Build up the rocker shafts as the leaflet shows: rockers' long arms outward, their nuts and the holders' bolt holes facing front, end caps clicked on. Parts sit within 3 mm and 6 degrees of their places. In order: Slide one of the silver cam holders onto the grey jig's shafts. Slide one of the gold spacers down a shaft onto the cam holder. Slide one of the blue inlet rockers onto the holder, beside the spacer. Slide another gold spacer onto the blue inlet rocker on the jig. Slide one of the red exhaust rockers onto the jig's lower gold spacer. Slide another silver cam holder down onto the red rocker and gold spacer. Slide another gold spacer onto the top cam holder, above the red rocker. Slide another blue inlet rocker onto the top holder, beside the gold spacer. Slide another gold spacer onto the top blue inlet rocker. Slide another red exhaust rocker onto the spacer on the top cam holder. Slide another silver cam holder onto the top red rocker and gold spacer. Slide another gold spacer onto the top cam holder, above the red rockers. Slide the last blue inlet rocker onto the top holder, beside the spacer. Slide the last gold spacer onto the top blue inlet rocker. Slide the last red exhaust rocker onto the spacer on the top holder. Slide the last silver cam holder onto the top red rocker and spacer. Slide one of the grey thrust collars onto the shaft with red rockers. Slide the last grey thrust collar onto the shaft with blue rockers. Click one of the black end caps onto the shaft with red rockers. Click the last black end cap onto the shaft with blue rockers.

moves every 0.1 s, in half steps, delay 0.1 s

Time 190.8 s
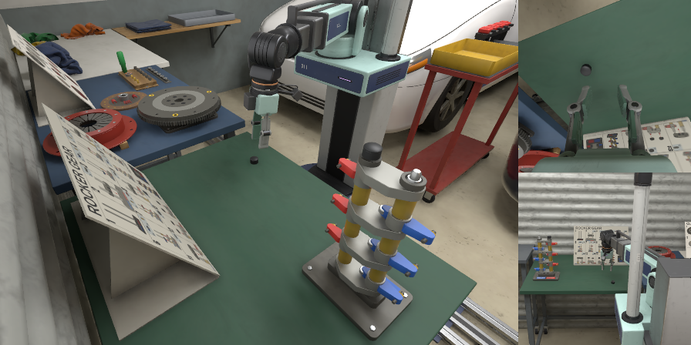C536 R498600431491599496538500407041e516544455

R479558547
R488542528
R495524512
hold
hold
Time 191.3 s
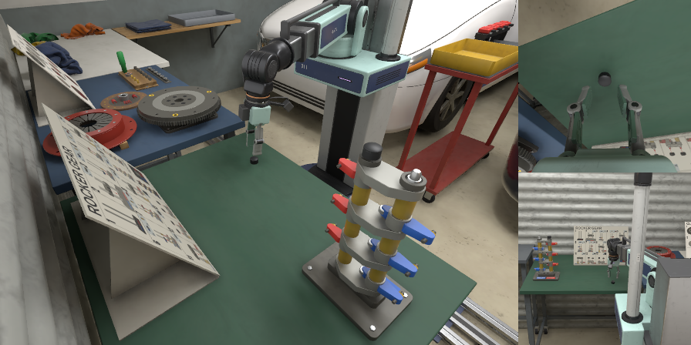C536 R495609437490599496538500407041e514551460

hold
R500508500
R500518500
R499534498
R499542498
R499540498
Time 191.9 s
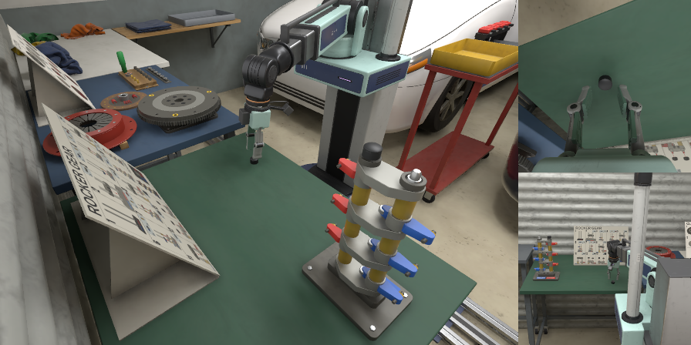C536 R495614437490599496538500407041e514555460

R500532500
R500518500
R500510500500500500460
R500502500
hold
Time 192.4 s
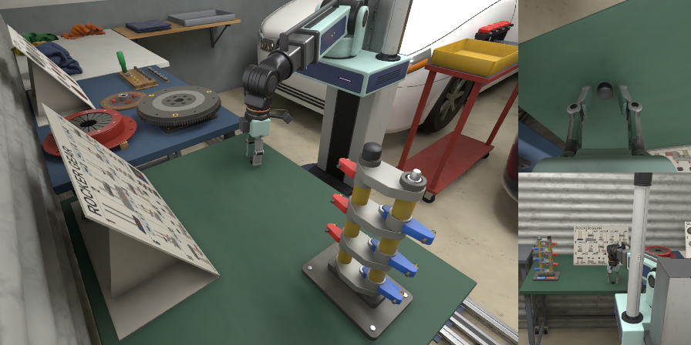C536 R495618437490599496538500407037e514558460

hold
hold
hold
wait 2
R500488500
R502474499
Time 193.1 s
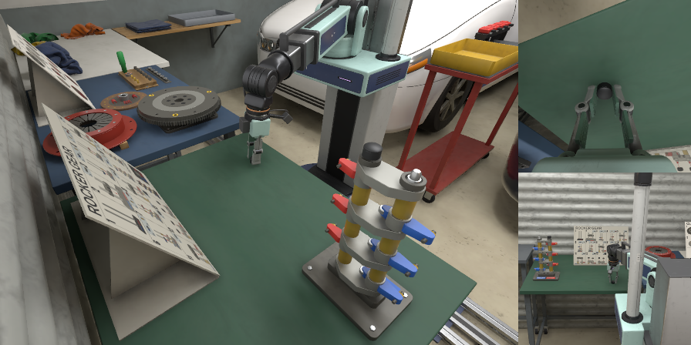C536 R495618437490599496538500407023e514558460

R506452490
R512438477
R523424452
R534414432
R543410415
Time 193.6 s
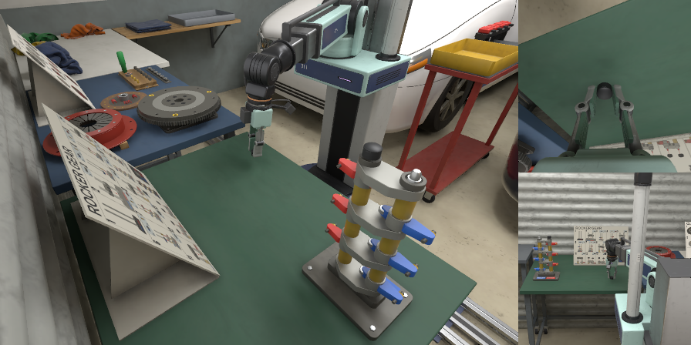C536 R497606432490599496538500407023e516547454

R548412407
R549414405
R548414403
R548414403
R549414402
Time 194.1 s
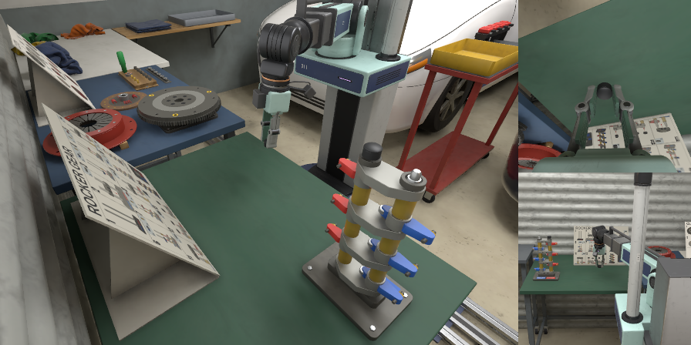C536 R508587412490599496538500407023e524531435

R550414404
R550414404
R549414405
R549416402
R549416402
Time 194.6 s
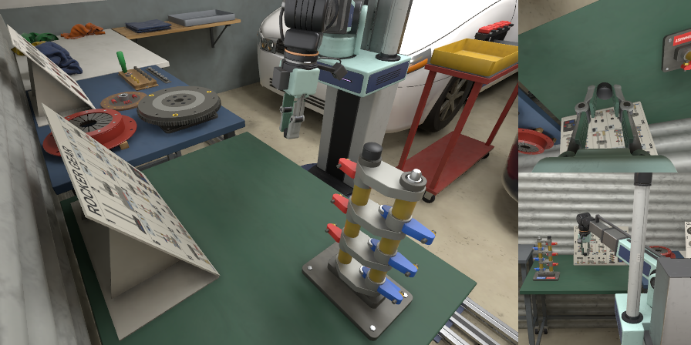C536 R518568392490599496538500407023e532515415

R550420399
R550420399
R551424396
R552428394
R552434391
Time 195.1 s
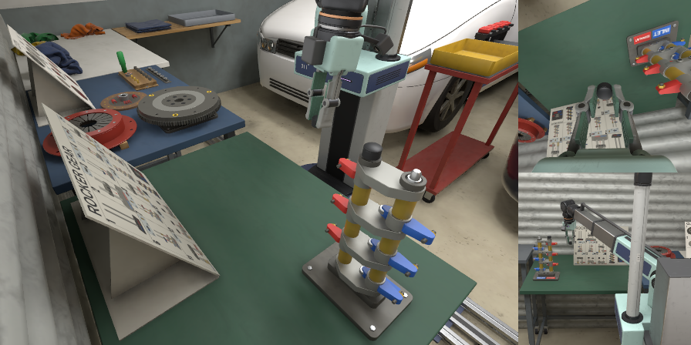C536 R529551370490599496537500407023e541499393

R553440388
R554448386
R555460380
R554476378
R551496385
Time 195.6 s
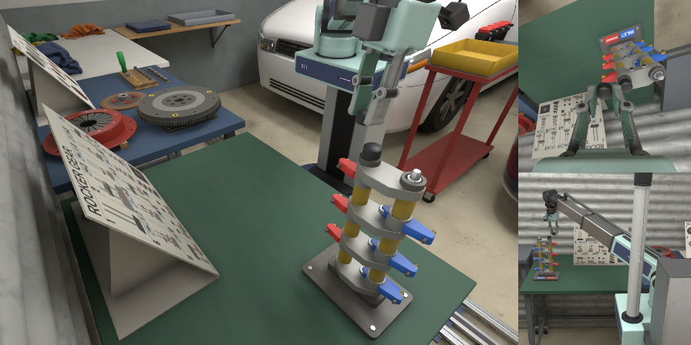C536 R540540345490599497538500407023e550489368

R544512400
R532522428
R521522456
R510516481
R505508493
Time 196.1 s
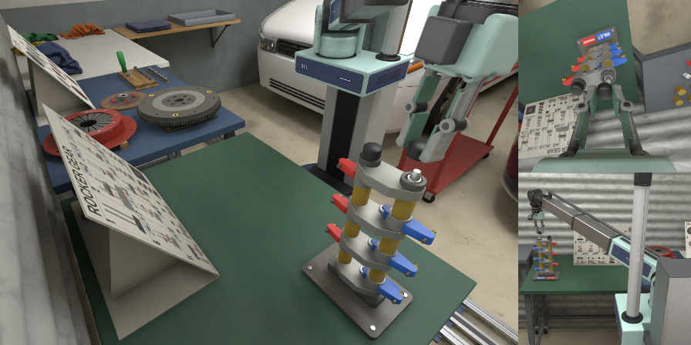C536 R548542328490599496537500407023e556492354

hold
hold
hold
R500510500
R500518500
R500526500
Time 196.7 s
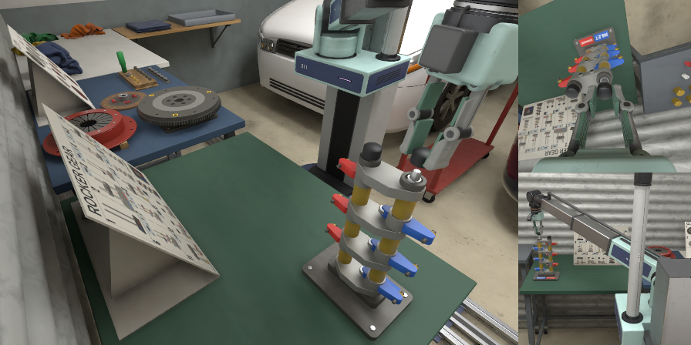C536 R549543327490599496538500407023e556493354

R499524498
R500524500
R500522500
R500522500
R500520500
